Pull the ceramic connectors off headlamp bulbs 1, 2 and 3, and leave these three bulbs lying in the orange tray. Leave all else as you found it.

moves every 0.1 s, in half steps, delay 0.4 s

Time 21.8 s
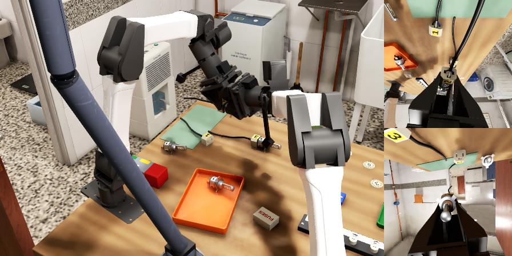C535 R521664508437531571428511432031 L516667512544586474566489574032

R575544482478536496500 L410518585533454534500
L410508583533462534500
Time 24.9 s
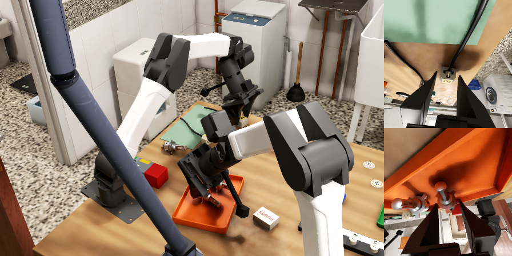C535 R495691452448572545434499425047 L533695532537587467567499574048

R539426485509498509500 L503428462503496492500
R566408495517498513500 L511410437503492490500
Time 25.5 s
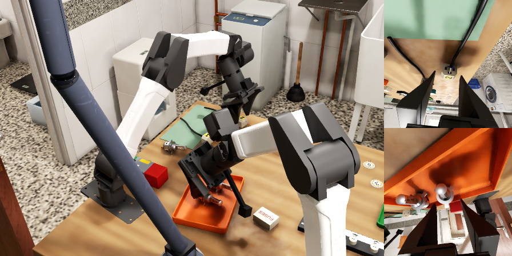C535 R498686451446571546434499425054 L533691530539587468566498575055

R603454536525494516500 L511504435490492501500
R595454539525494514500 L509498459
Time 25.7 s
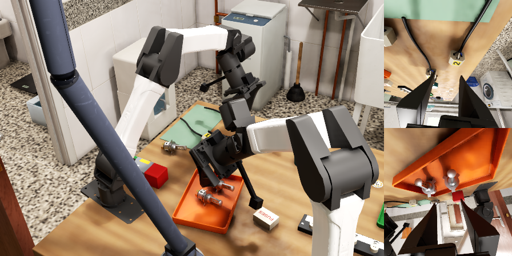C535 R505678452443565551434501425054 L534684524542586470564496577055

R575460533521496510500 L508492477
R554466528517496507500
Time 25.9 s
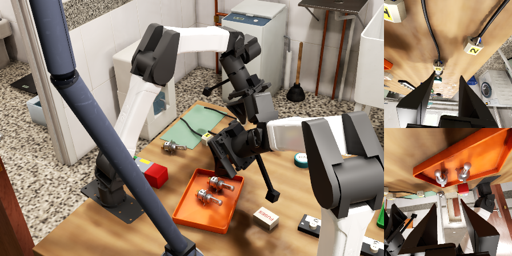C535 R514673455440558555435504424054 L537683514543585469561498579055

R532476522
R515488515506498502500
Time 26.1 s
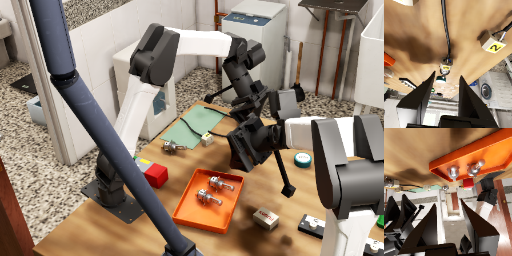C535 R523670458436551558436506423054 L537684508543584467559502581055

hold
hold
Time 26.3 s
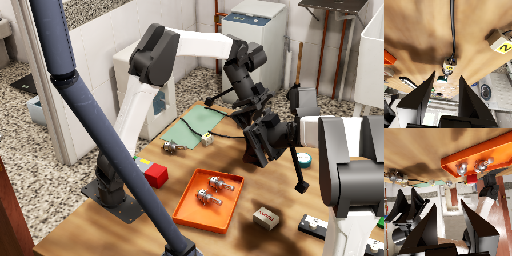C535 R530667460434546559437508423054 L538684506543584467558503582055

R500498504 L505518490498500500500
L509548485
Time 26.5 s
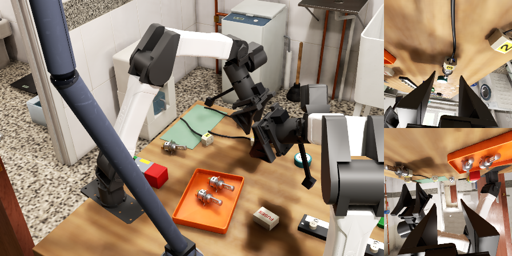C535 R534665461433543561437510423054 L538685506543584467558503582055

L511564485498502502500
R502500504 L513568487
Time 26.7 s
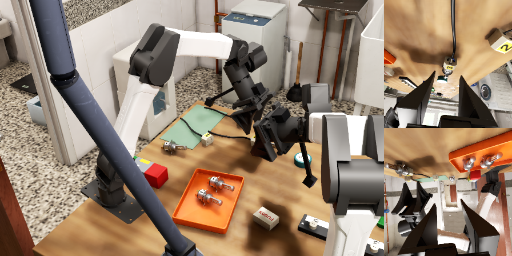C535 R534664462433542561437510423054 L538685506543584467558503582055

L509560489
L505548490
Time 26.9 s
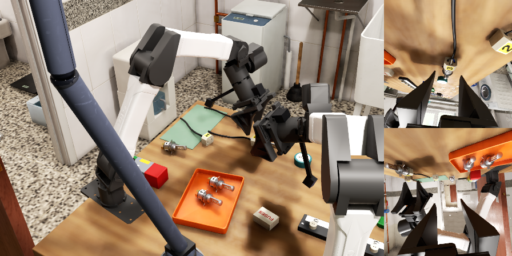C535 R534664462433542561437511423054 L538686506543584467558503582055

L501532492
hold
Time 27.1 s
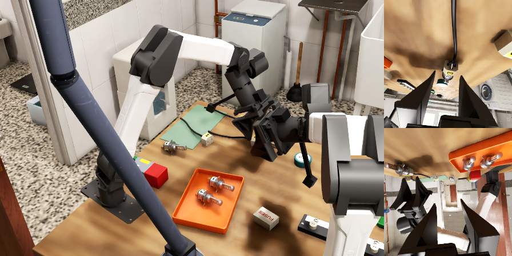C535 R534664462433542561437510423054 L539690505543584467558502581055

hold
L498514494498500502460
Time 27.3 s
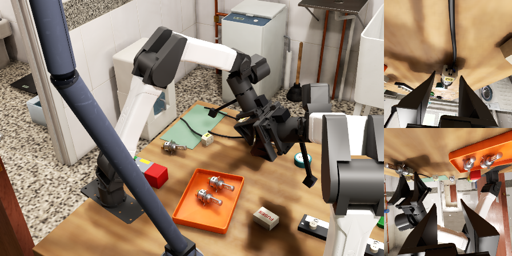C535 R534664462433542561437511423054 L540694504543584466558503581055

L498514494498500502460
L498514494498500502460
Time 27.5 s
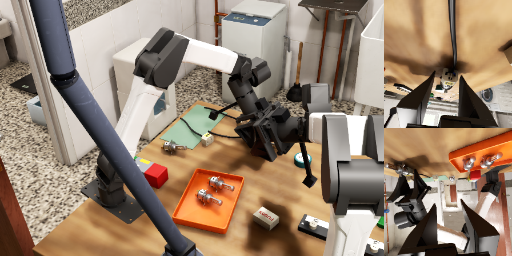C535 R534664462433542561437511423054 L541696504543584466558503581055

L498512494498500502467
R502498504 L500506494
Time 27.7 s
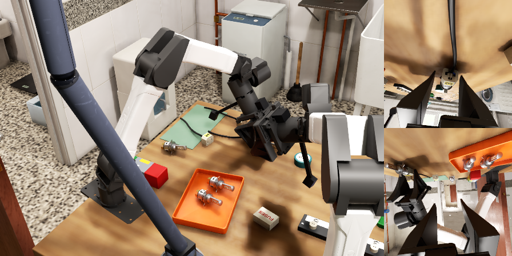C535 R534664462433542561437511423054 L541696504543584466558503581055

R509496509504498502500 L502478496500500500500
R519490517506498504500 L504442498502500498500
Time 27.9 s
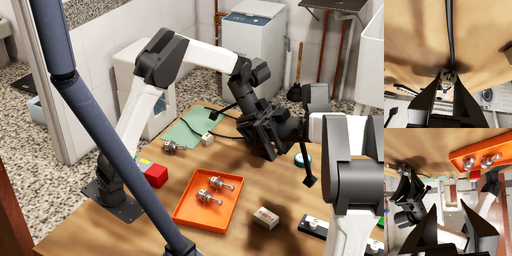C535 R534664462433542561437511423054 L541696504543584466558503581032

R530484524510498505500 L499408490506500496500
R536476529515498507500 L493380481509500491500
R539474537517496509500 L475376464513502491500
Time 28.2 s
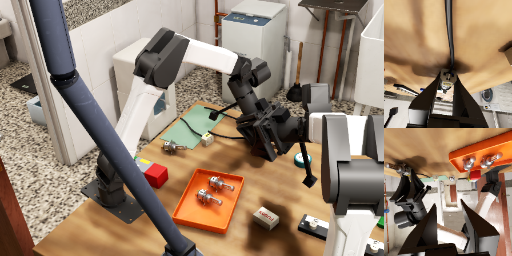C535 R534664462433542561437511423054 L541696504543584466558503581032

R533474544517496509500 L460386451513504491500
R518480549515496507500 L449406438515504491500
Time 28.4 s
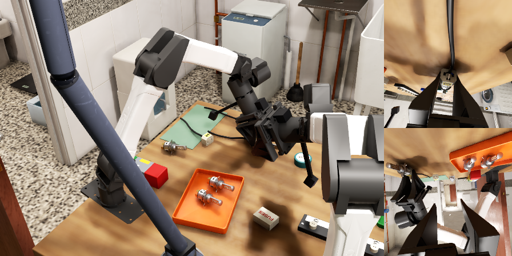C535 R535664462432542561437510423054 L540695504542584466558504581032

R498486548510498505500 L443424430513504491500
R489492543 L445442434514504493500
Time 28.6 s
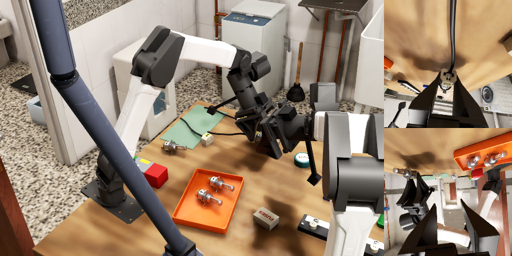C535 R538663464431539562437512423054 L539688502541585466558503581032

R483494535504500502500 L456454447512502493500
R482496525 L469468464510502493500
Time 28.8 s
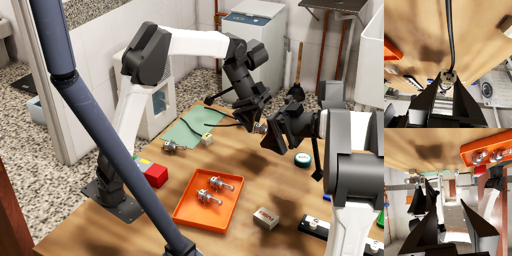C535 R541661467430534563438513423054 L537677499544585470559498580032

R485496517 L482476477
R493498513
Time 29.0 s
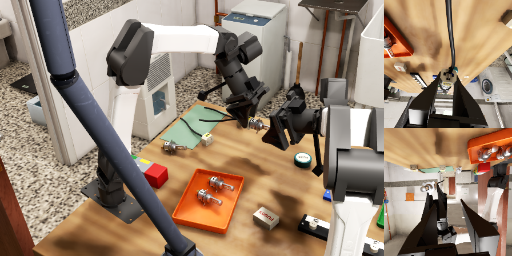C535 R541660471429531563438515423054 L532671493546585473560493579032

L498488494
hold
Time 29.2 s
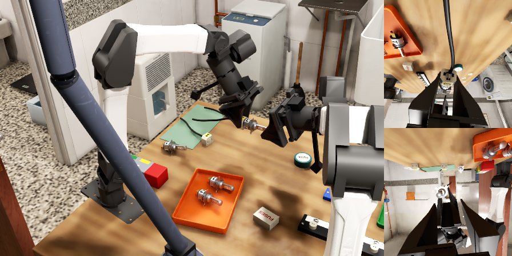C535 R540660474429530564438515423054 L527667488546585475561490578032

hold
hold
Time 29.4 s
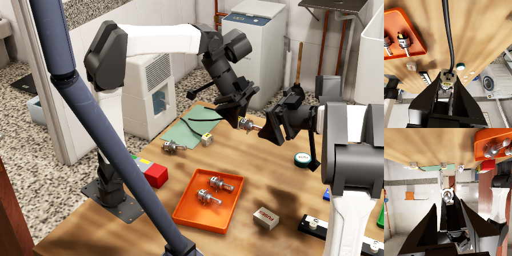C535 R539660475429530563438515423054 L525666486547585476562489578032

hold
R476502524
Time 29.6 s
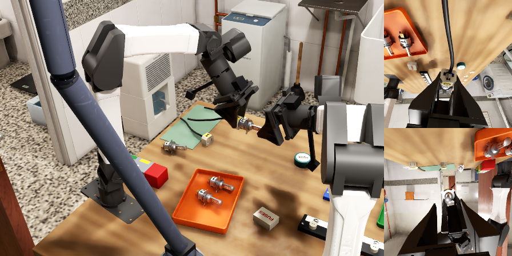C535 R539660475428530563438515423054 L525665486547585476562488578032

R457506537500500500500
R441510547 L500494498
R441510547500500502500
